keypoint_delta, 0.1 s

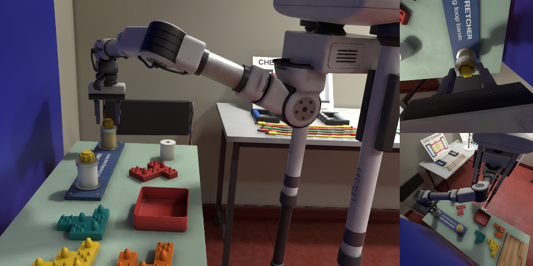R -281 368 1168, 0 100 0, -99 0 -16, 51. Base. Camera 477, 2 32 95, 100 -5 0

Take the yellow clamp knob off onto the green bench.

R500502500 B500500500
